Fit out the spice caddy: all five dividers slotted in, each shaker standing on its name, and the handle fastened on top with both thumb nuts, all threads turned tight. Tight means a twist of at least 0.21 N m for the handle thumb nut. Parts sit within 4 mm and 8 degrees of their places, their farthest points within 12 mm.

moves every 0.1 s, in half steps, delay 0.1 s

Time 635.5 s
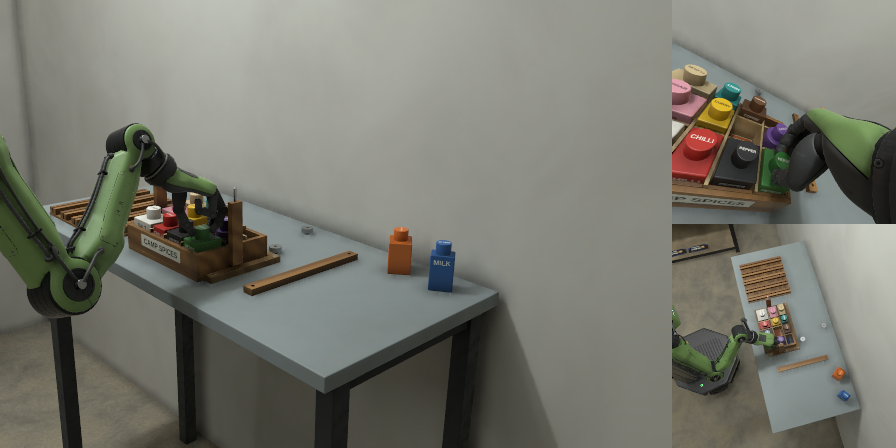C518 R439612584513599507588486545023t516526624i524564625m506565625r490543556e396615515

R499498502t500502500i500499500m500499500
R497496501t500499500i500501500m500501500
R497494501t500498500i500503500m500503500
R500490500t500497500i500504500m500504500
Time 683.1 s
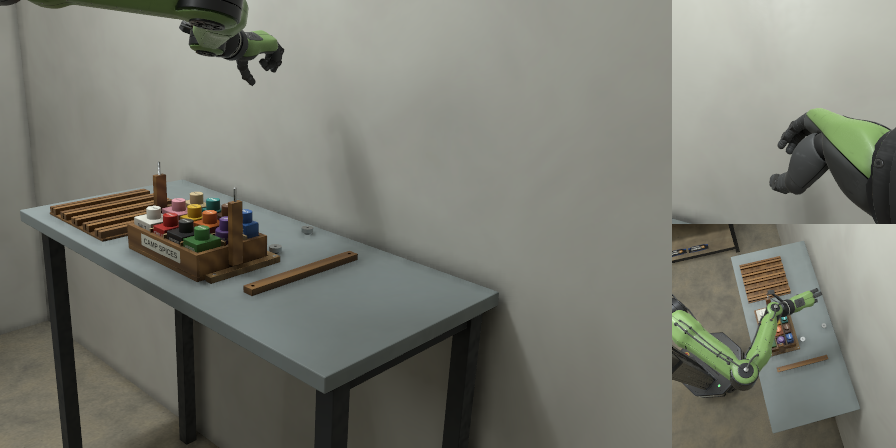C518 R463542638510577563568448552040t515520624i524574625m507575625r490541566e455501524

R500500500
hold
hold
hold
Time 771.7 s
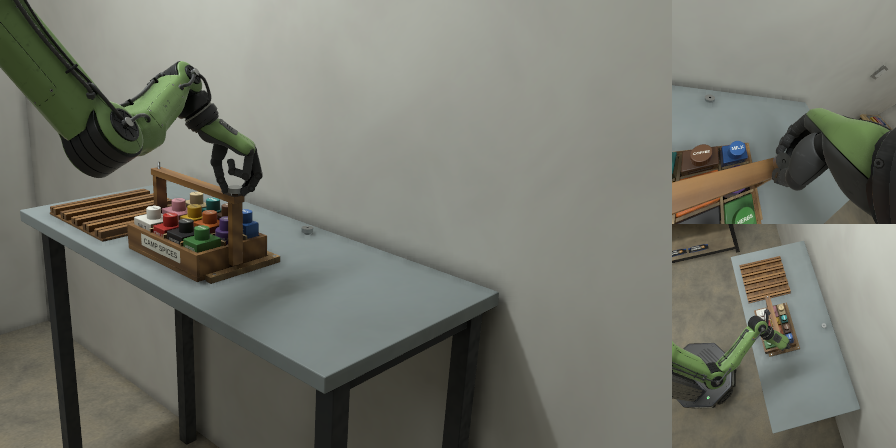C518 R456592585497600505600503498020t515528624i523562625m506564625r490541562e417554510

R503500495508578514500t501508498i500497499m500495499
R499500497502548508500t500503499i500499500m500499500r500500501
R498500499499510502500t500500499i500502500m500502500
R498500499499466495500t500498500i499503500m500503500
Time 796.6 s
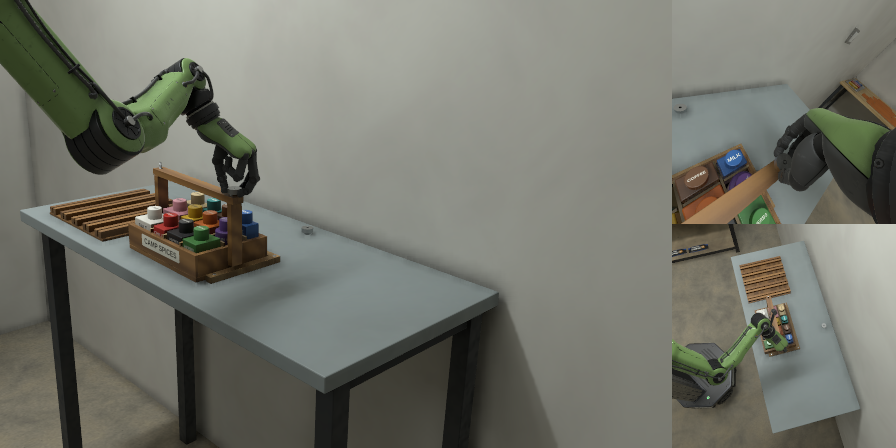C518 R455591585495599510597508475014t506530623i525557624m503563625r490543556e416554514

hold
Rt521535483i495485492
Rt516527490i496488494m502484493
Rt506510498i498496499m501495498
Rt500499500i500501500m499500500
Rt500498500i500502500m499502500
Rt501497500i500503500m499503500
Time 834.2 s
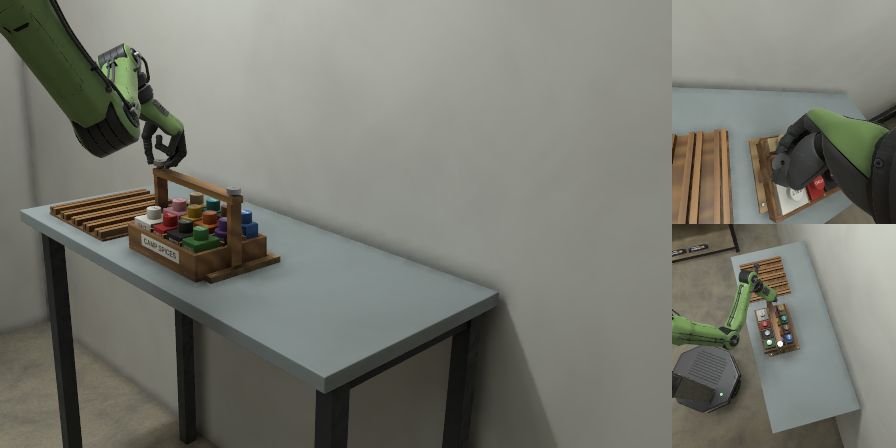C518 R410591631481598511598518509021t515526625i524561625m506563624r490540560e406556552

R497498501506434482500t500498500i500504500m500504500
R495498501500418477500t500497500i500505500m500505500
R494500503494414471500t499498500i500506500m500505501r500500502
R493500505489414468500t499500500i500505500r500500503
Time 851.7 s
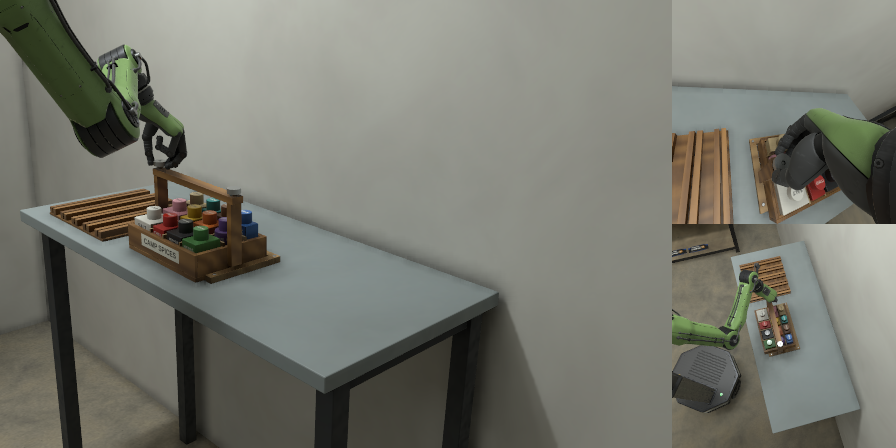C518 R410591632481598511598518509021t514526625i524560625m506563624r490541560e406556552

R496500500507434483500t501498499i500504500m500504500
R495498501501418478500t500497499i500505500m500505500
R493498505494414471500i500507500m500504501r500500503
R492500507489414468500t500499500i500506500m500503501r500500504
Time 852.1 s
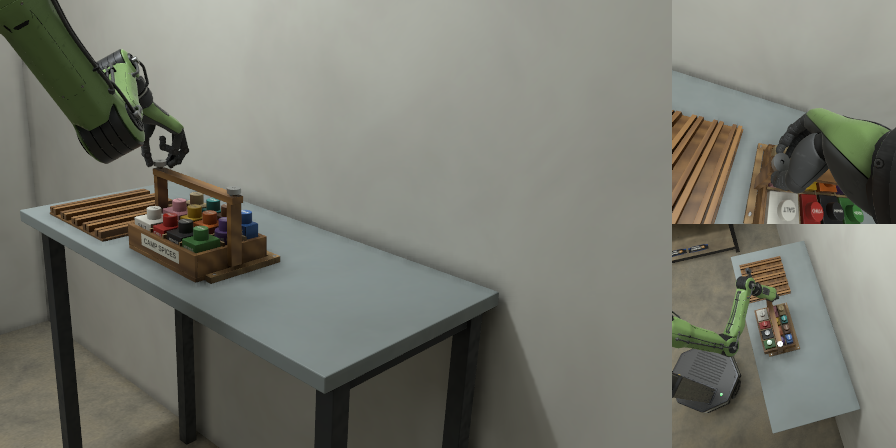C518 R410591631490599506586506551028t515523624i524565625m506567624r490541560e409557545

R490500506484414463500t500505500i500496500m501498501r500500505
R489502503484414460500t500511501i500497501m501496501
R488500500486422460500t500508500i500496500
R493502500494452475500t500499500i500496500m500495500
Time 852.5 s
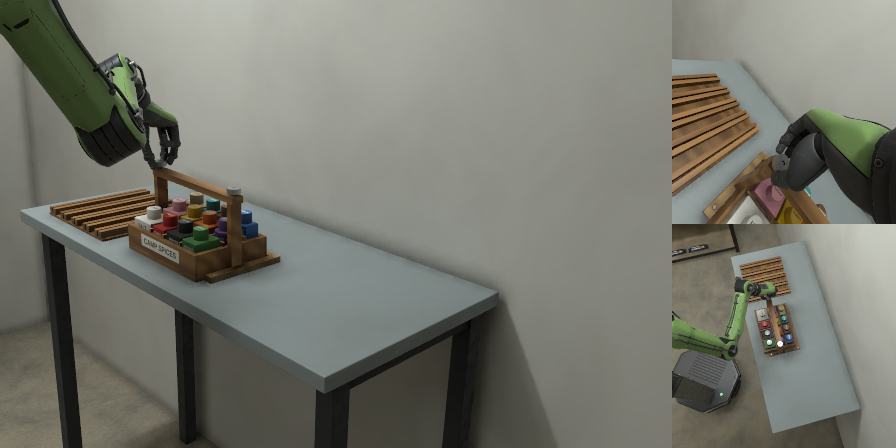C518 R409591632516599496541497591025t515525625i524565626m507566625r490541566e411557541

R499502502499490495500t500504499i499498500m500499500
R505502503505534519500t499509497i499497499m499497498r500500499
R509502501512566535500t500516496i499495498m499496498r500500497
R510500499516582540500t501518496i499494498m499495498
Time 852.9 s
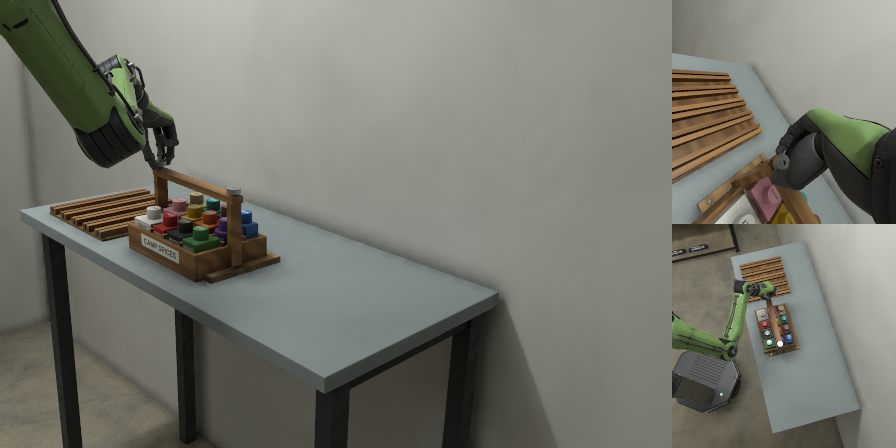C518 R409591632515599496543497590021t515526624i523562625m506563625r490541565e411558540

R510498499516586540500t503518495m500494498r500500497
R510500499514588536500r500500497
R508500498510586531500i499494498
R506500497501586526500r500500497
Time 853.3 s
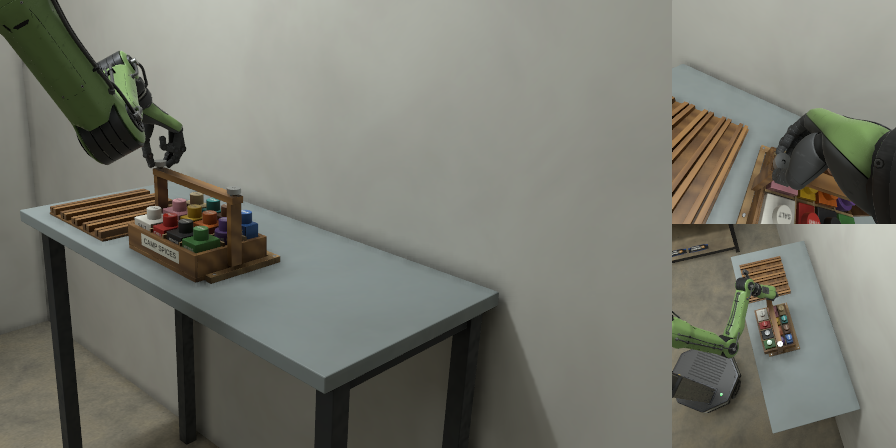C518 R409591632489599507586506550019t515528624i523561625m506563624r490541561e410557544

R505500499492580521500t502513497i499496499m500496499
R503500499493550512500t500505499i500499500m500499500r500500501
R500500500499510502500t500499500i500501500m500501500
R498500499505466491500t500499499i500503500m500502500
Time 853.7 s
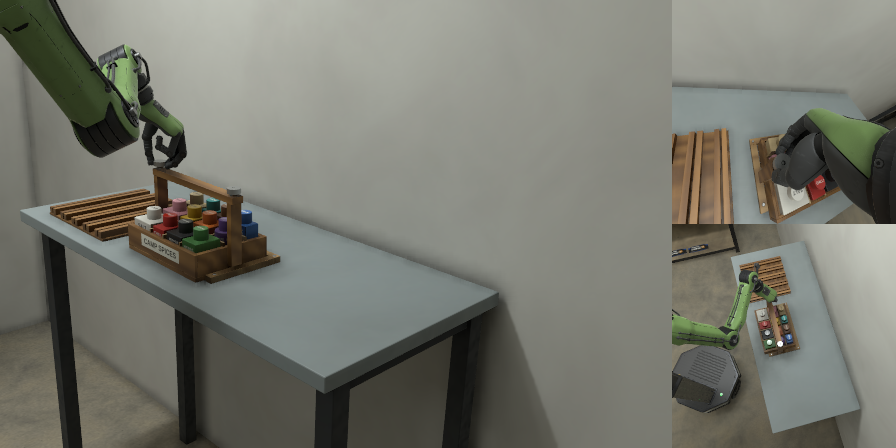C518 R410591632481598511598518508021t514526625i523561625m506563624r490541560e406556552

R497500501506434482500t500498499i500504500m500504500
R495500501500418477500t500497499i500505500m500505500
R491500504494414471500t499498500m500503500
R490500506489414468500i500503500
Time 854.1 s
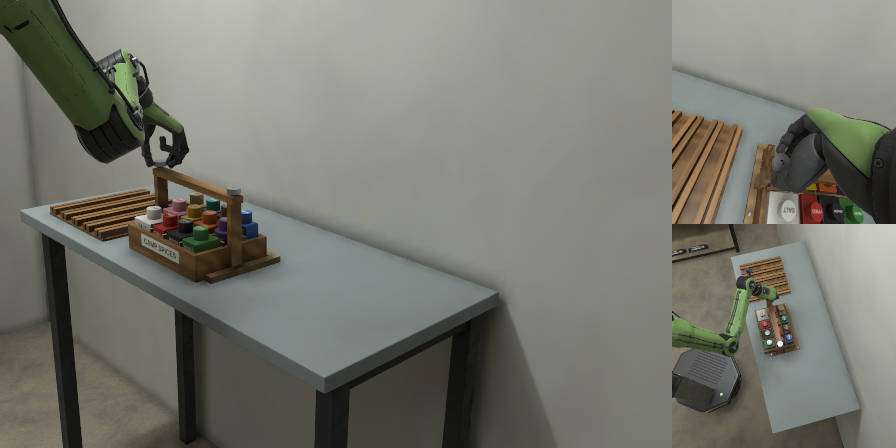C518 R409591631490599505586506551029t515523624i523566625m506567624r490541561e409557545

R490500506486414464500t500505500i500498500m500498501r500500505
R489500503484414460500t500506500i500497501
R490500501486422460500t500506500m500497501
R493500500494452475500t500501500i500496500m500496500r500500501
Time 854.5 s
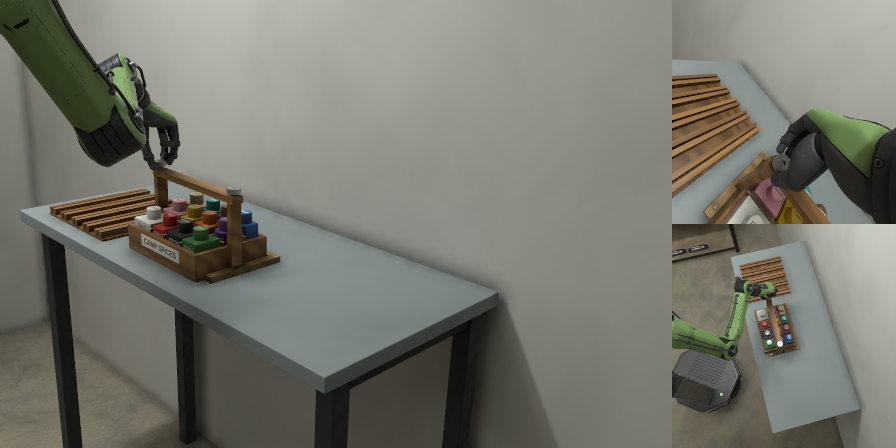C518 R409591632516599496541497591026t516524625i523565625m506566625r490541566e411558541

R500502500499490495500t499500500i500496500m500496501
R504502500505534519500t500503499i500499500m500501500
R509500501510568534500t500510498i500497499m500498499r500500499
R508500498515584541500t501516496i499495498m500496497r500500497
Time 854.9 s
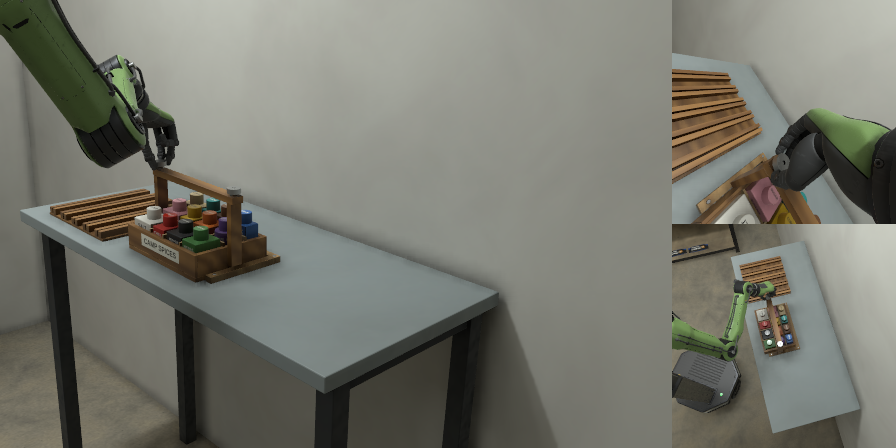C518 R409591632515599497543497590024t515525625i523562626m506564625r490541566e411558540

R508498498517586538500t502518495i499493497m500494497
R508498498515586534500r500500497
R508500498510584531500t502511498i499495499m500496499r500500497
R506500497501584526500t503513497m500495499
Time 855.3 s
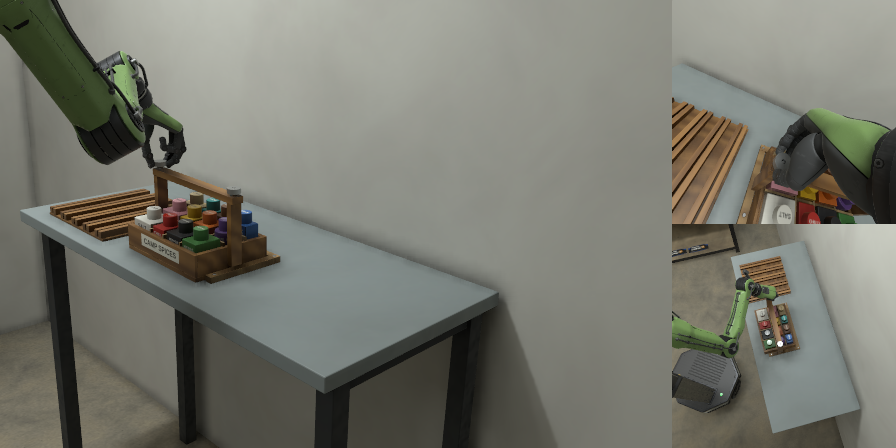C518 R409591632489599506587507550020t514527624i523561625m506563624r490541563e410557544

R504500498492578521500t502511497i499496499m500497499
R501500498493548512500t501504499i500499499m500499500r500500501
R500500500499510502500t500500499i500501500m500501500
R498500499505466491500t500498500i500503500m500502500
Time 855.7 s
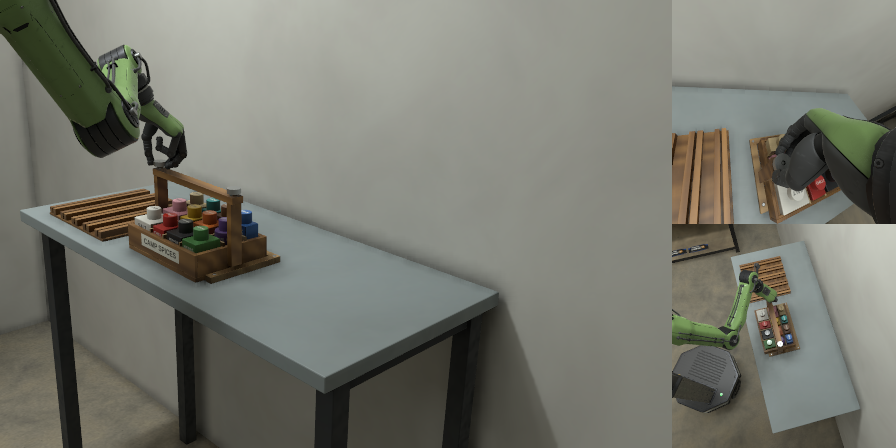C518 R410591632481598511598518509021t514526624i523561625m507563624r490541561e406556552

R497498501507434483500t500498500i500504500m500504500r500500501
R495498501500418477500t499498500i500504500m500504500
R493500505494414471500
R492500507489414468500i500504500
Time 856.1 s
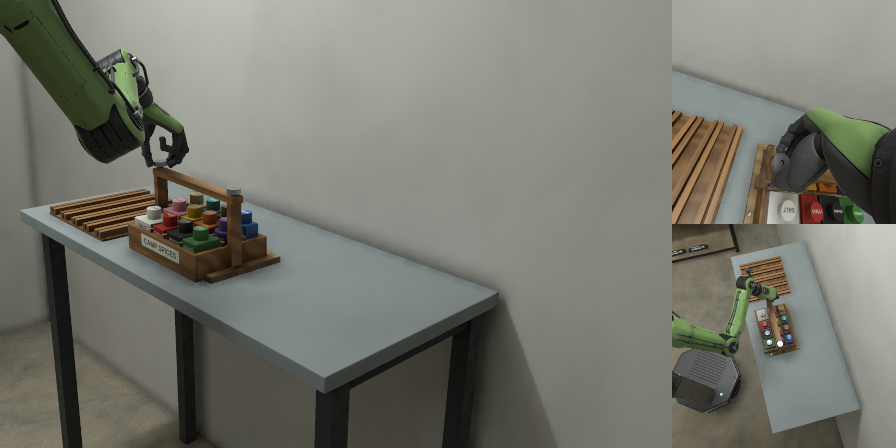C518 R409591631490599505586506551028t514523624i523565625m507567624r490541562e409557545

R490500506486414464500t501500500i500504500m500502501r500500502
R489502503484416460500r500500503
R488502500486420460500m500502501
R491500499492448474500
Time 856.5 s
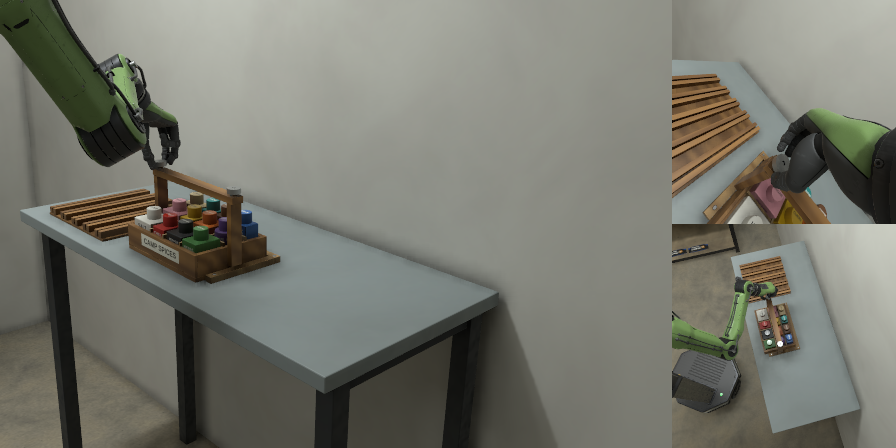C518 R409591632516599496541497591032t515522624i523569625m507569625r490541565e411557541

R496500500497480489500t500501500
hold
R500502500i500501500
Rt500505500i500498500m500497500r500500501
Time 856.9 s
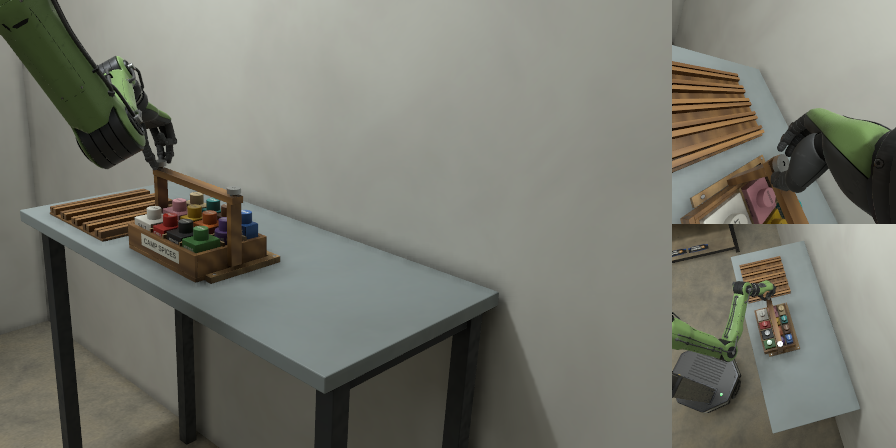C518 R408591632524597497526496596032t515523624i523569625m507569625r490541565e411558540

Ri500491501m500496501
R501500498t500501500
R500500500500502500500i500495500m500495500
R500502500499504502500t500502500i500498500m500497500
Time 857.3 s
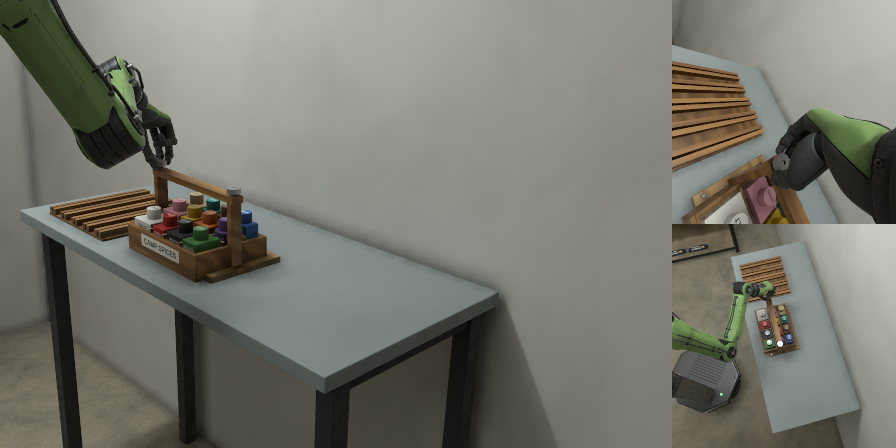C518 R408591632524597497527496596025t515525625i524563626m507566626r490541566e411558539

R500502500501504503500t501508499i500496499m499497499r500500499
R500500500501510505500t502515497i499494498m499496498r500500497
R505498499506536517500t502518495i499492497m499494497
R507498500511564532500r500500497
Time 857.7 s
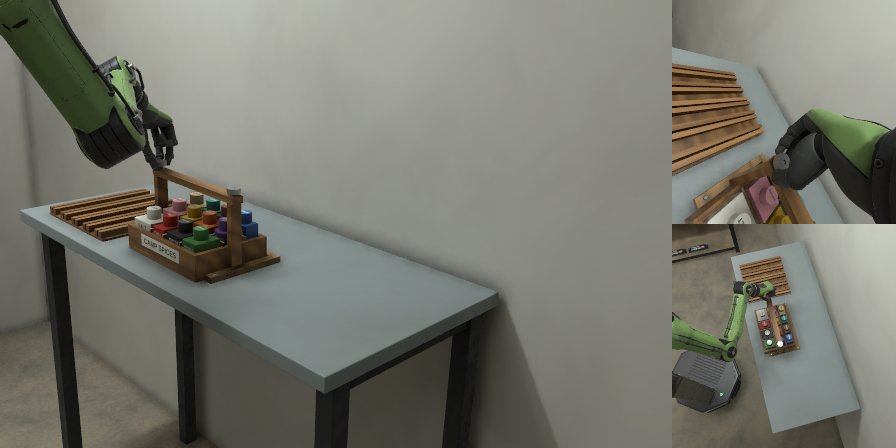C518 R409591632521598496533497594021t514527625i524562626m506563625r490541564e411558540

R510498499516580540500t502517496i498489497m500493498r500500497
R510498499517586538500
R508498498515586534500t503516496r500500497
R506500497508586530500t504517495m500495498r500501497
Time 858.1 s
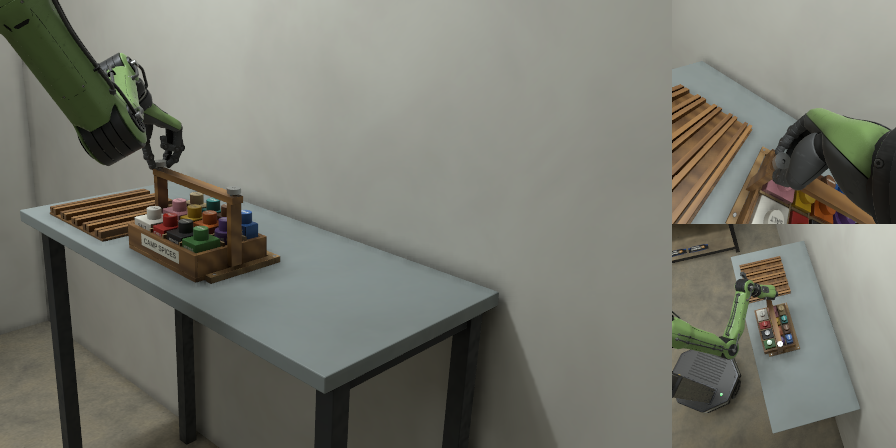C518 R409591632494600503578503562020t513527625i524561626m506561624r490541561e411557542

R505500496501584526500
R501500498495578520500t503514496i499493497m500497499
R500500500496548511500t500505499i500498499m500500501r500499501
R498498499498510503500t499500500i500501500m500501501
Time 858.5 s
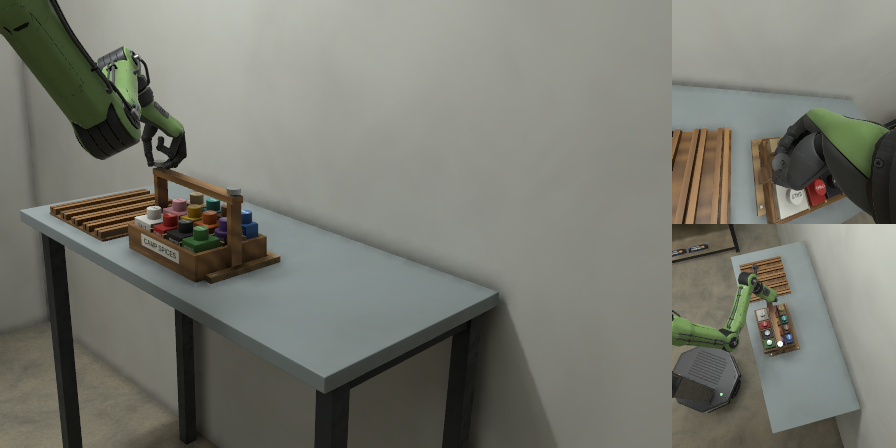C518 R410592631481598511598517511020t513526625i524561625m506561623r490542559e407557550

R497498501504466493500t501499500i500503501m500503501
R496500502506434482500t501498500i500504501m500504501
R494500503501418478500t501496500i500504500m500505500
R491500504494414471500t501496499i500508499m500507500r500500503
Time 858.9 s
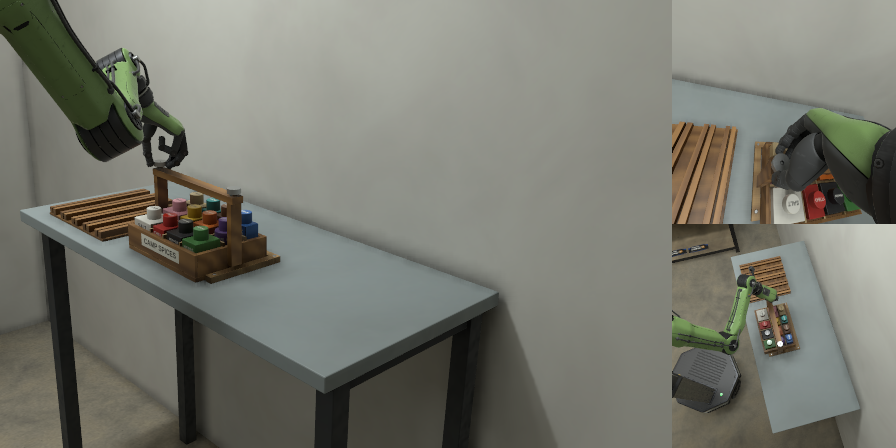C518 R410591631486599508592510538026t513523625i524564626m506564624r490541560e408557547

R490500506489414468500t501499499i500506499m500506500r500500505
R490500506484414463500t501509500i500494500m500497501r500500506
R489502503484416460500i500495500
R490502501486422460500i500494500
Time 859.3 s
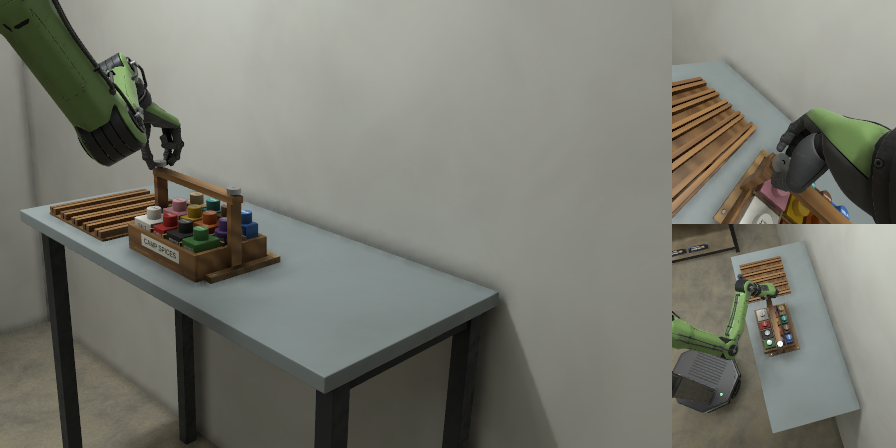C518 R409591632508600497554498584028t515524625i524566626m506567625r490540565e411557542

R494502499494452475500t500500499i500496499m500495500
R500502500499490495500t500506498i499497499m500499499
R506500501505534519500t500512497i499494499m500496498r500500498
R507500500510568534500t501517496i499494498m500495497r500500497
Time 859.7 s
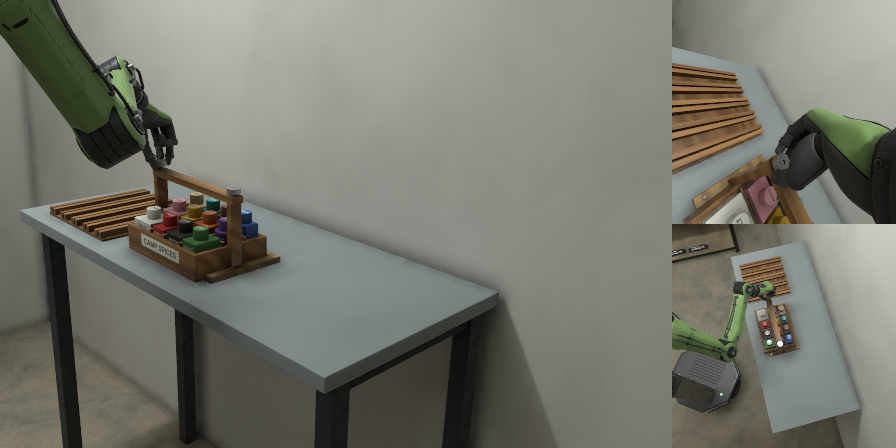C518 R409591632522598497531496595022t515526624i524562625m506564625r490540566e411558539

R508498498515584541500t501513497i499495499m500496499
R509500496517586538500t502514496i499495498m500496498r500500497
R509500496515584534500t502512497r500500497
R506500497508586530500
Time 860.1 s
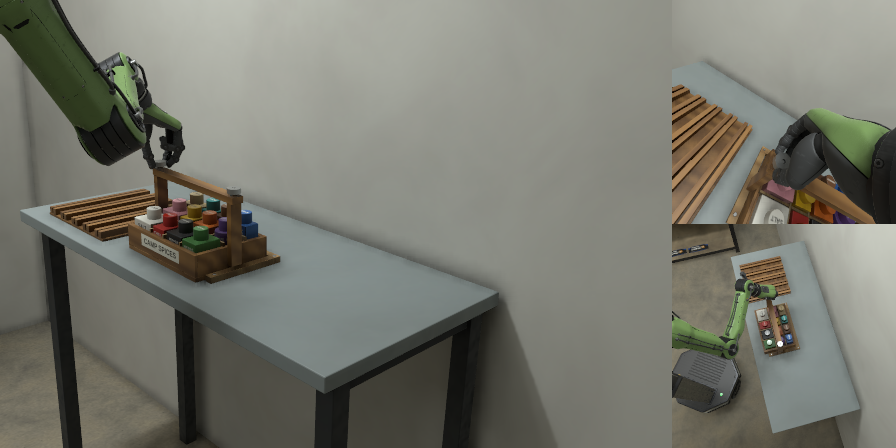C518 R409591631494600503578503562020t514528624i524562625m506563624r490541562e410557542

R506500497501586526500t502512497m500497499r500500497
R504500498495578520500t502509498i499496499m500498500
R501500498494546510500t501504499i500499500m500499500r500500501
R500500500498510503500t500500499i500501501m500501501
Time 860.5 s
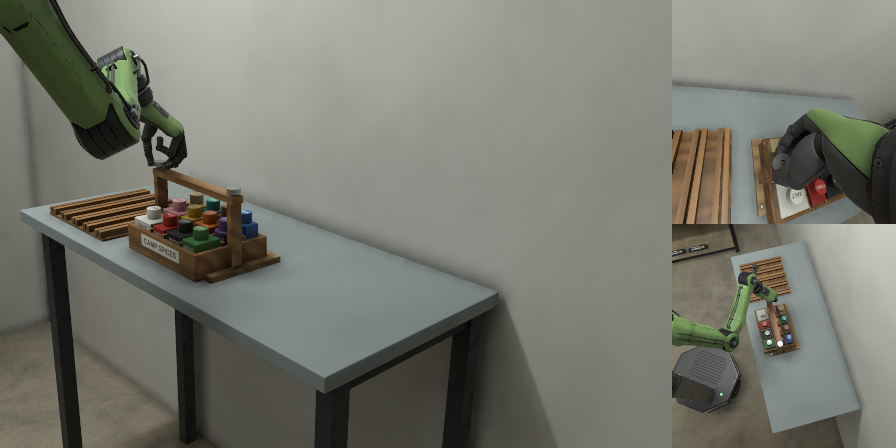C518 R410591631482598511598517511021t514527625i524561625m506563624r490541559e407557550

R500500500504466493500t500499500i500503500m500503500
R497500501507434483500t500498500i500504500m500504501
R494500503501418478500t500497500i500505500m500505501
R493500505494414471500
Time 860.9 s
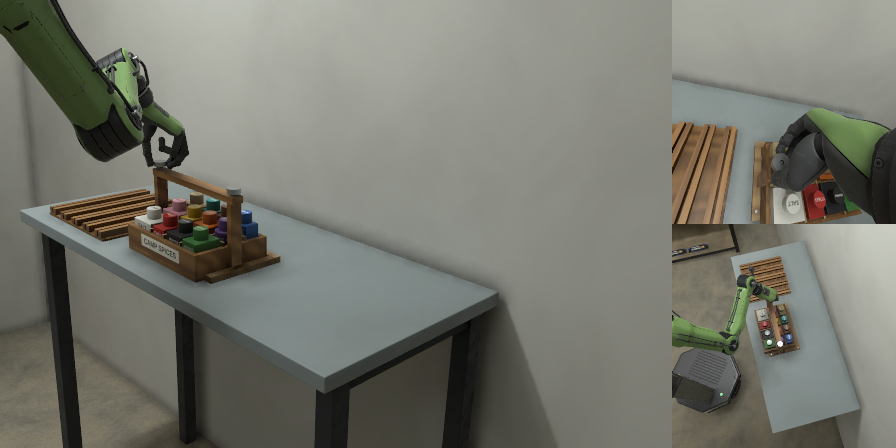C518 R410591631486599509592510538027t514524625i524565625m506566624r490541561e408557547

R492500507487414467500i500503500m500502500
R490500506484414463500t501507500i500495500m501497501r500500505
R489502503485414461500t501507500
R488502500488422461500
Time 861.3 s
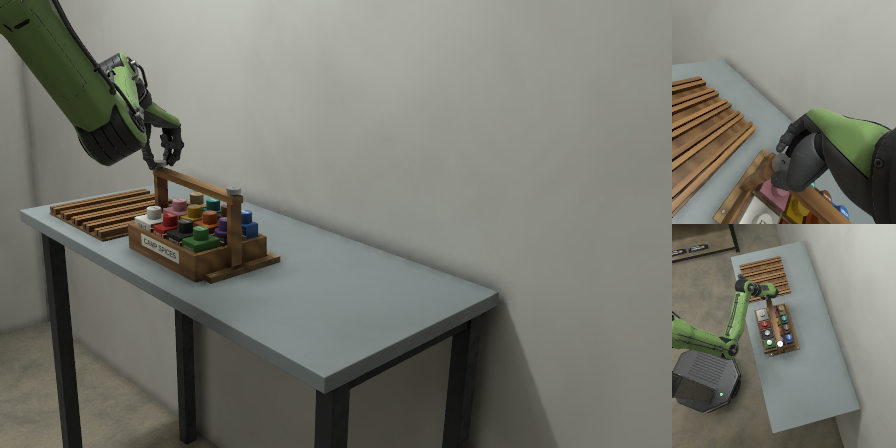C518 R409591632508600497554498584027t515525625i524565626m506567625r490540564e411557542

R493500500494452475500t500501500i499497500m500495500
R499500502499490495500t499506498i499498499m499498499
R506502501505534519500t499511497i499495498m499496498r500500497
R509500501510568534500t500518495i499493498m499495497
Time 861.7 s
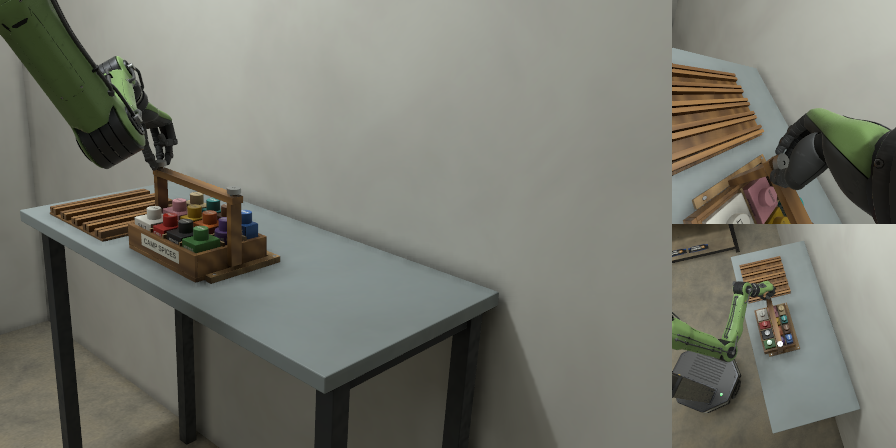C518 R409591632521598497531496595022t516526625i524562625m506563625r490541566e411558539

R510498499515584541500i499494498m500495498
R509500496516586540500t502517495i499494498m500495498r500500497
R509500496514586536500t502514496i499495498
R507500495508586530500t502512497i499496499m500497499r500500497
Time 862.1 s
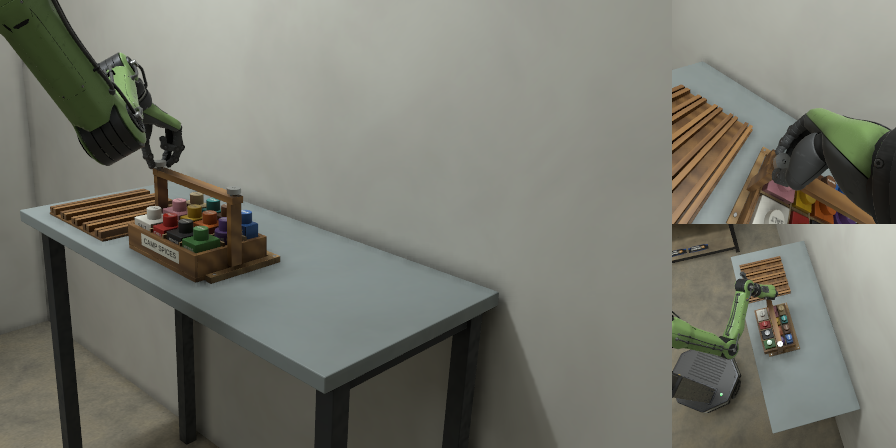C518 R409592632494600504578503562019t515528624i524561625m506563624r490541562e410557542

R506500497501586526500r500501497
R504500498495578520500t501509498i499497499m500498500r500500498
R501500498493548512500t500504499i500499499m500499500r500500501
R501500498498510503500t500500499i500501500m500501501
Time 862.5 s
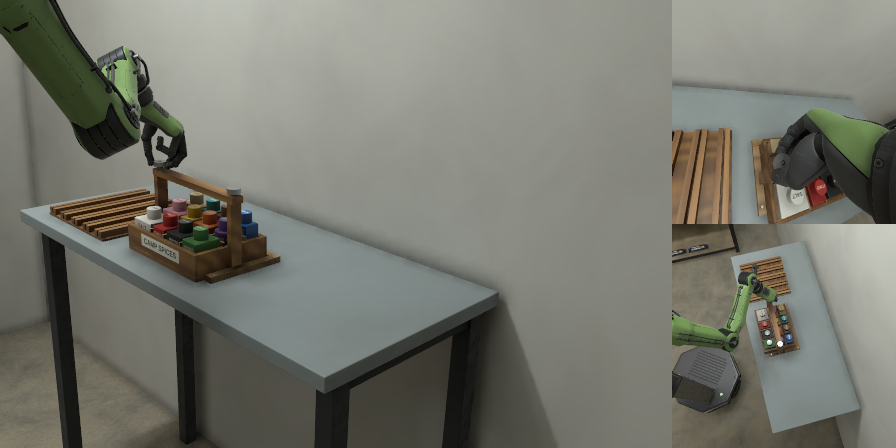C518 R410591632482598511598517511020t515527625i523561625m506563624r490541559e407557550

R498500499504466493500t500499499i500503500m500502500
R496500500507434483500t500498499i500504500m500504500
R495500501502418476500t499497500i500505500m500506500
R494500503494414471500m500503500
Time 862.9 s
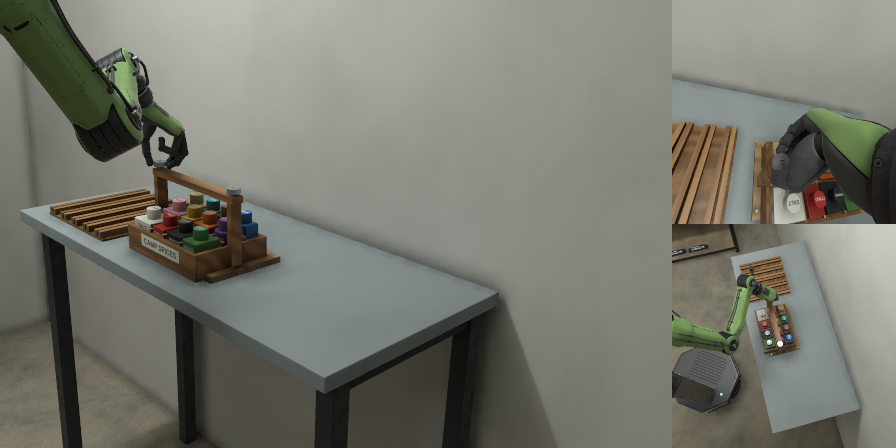C518 R410591631486599509592510538026t516524624i524564625m506565624r490541561e408557547

R492500507487414467500i500504501m500502501r500500501
R489500507484414463500t500501500i500503500m500502501r500499503
R488500505484414460500t500501500i500503500m500502501r500499504
R488500500486420460500i500502500
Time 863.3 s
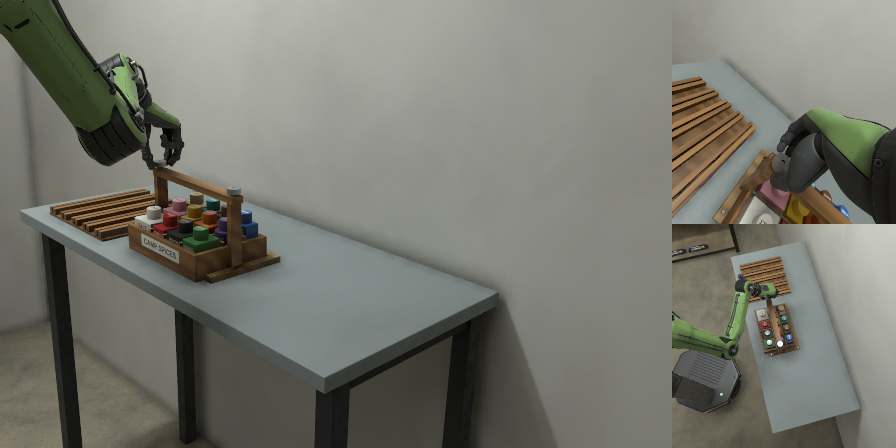C518 R409591632508600497554498584031t515522624i524568625m506569624r490540563e411557542

R492502498492450474500r500500502
R497502498497480489500
hold
Rr500500501
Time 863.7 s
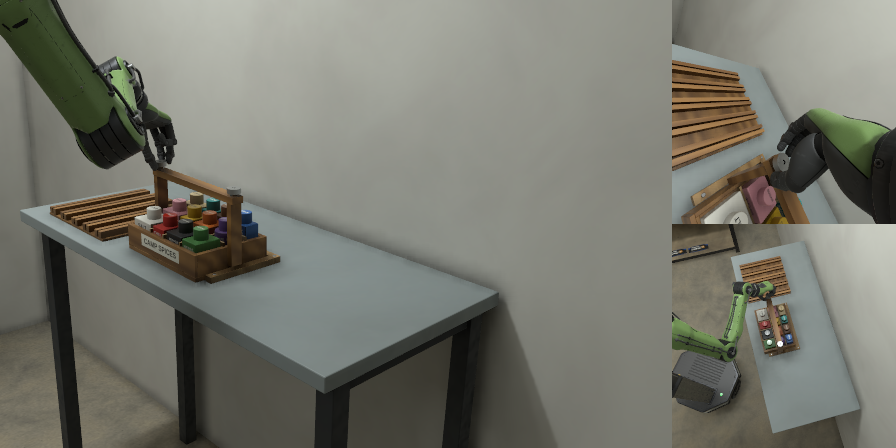C518 R409591632525597497526496596032t515523624i524570625m506569625r490540565e411558539

hold
hold
Rt500508500i500495500m500496500
Rt500510500
R499500502t500505500i500495500
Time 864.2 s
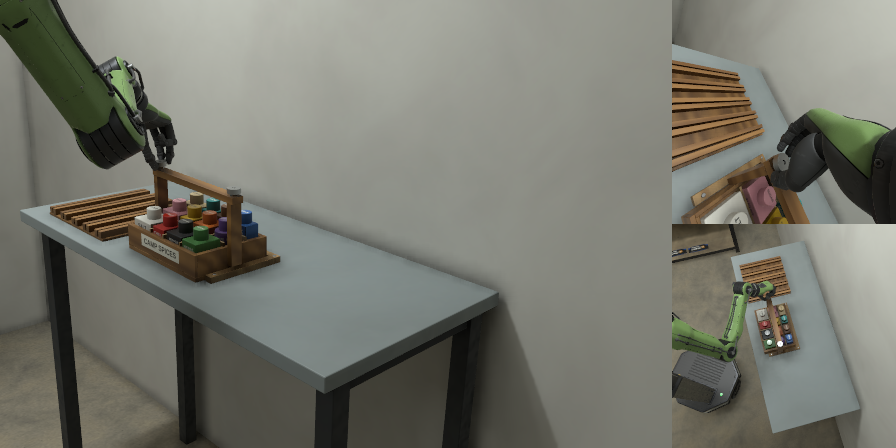C518 R409591632524597497526496596028t515526624i524568625m506568625r490540566e411558539

Rt500498500i500495500m500496501
Ri500495500m500496500
R501500503m500496500
Rt501509498i500499499m500499499r500500499
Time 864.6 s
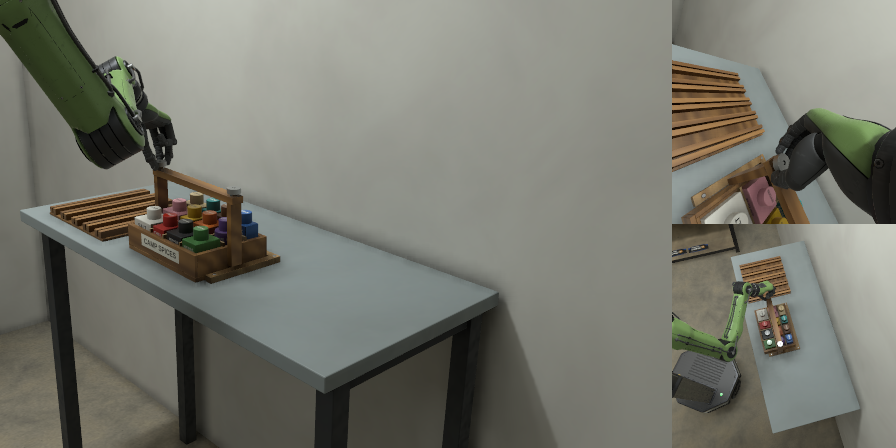C518 R408591632524597497526496596024t515524625i524562626m506563625r490540566e411558539

Rt501516497i499498499m500498499r500500497
Rt502521495i499495498m500496498
Rt502518495r500500497
Rt502517495i499492497m500493497r500500497
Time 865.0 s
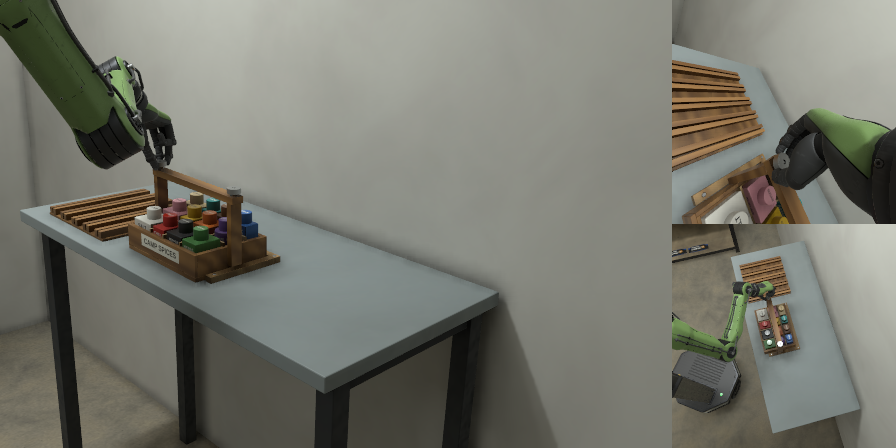C518 R408591632524597497526496596021t515528624i524563625m506563625r490540564e411558539

R501500503502502501500
R501498503501504503500i499492498r500500497
R501498503501504503500i499493498m499494498r500501497
R503498502505522512500
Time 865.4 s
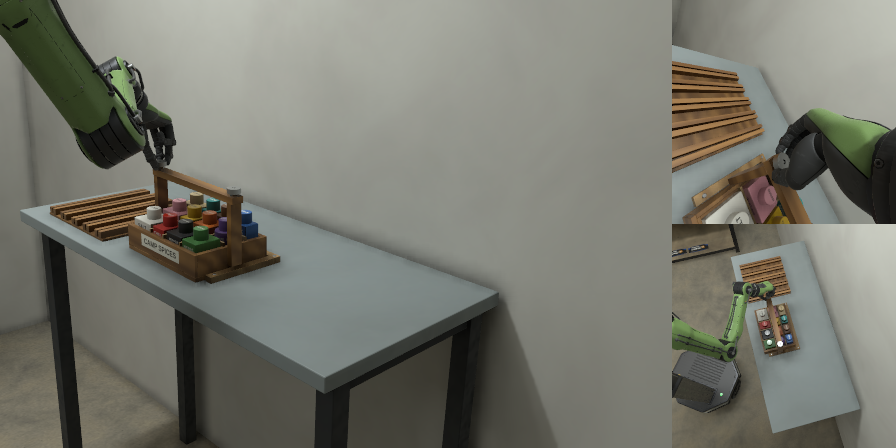C518 R409591632523597497528496596020t515527624i524562625m507563625r490540560e411558539

R506498501510552527500t502518495r500501497
R509498501513576538500
R509498501516584540500
R508498498516584537500m500495498r500501499
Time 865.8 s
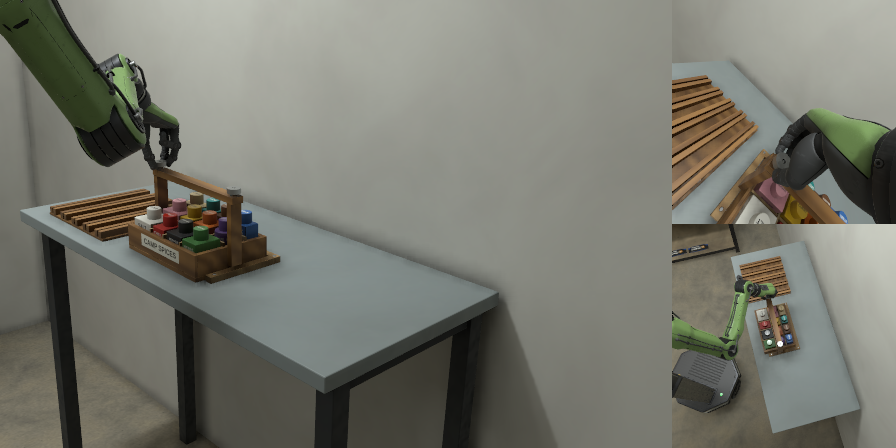C518 R409591632503600498562499578020t514528624i524562625m505562624r490541557e411557541

R508498498513586533500
R506500497504586528500
R505500499496584523500
R503500499493564517500t502509498i499496499m500498500
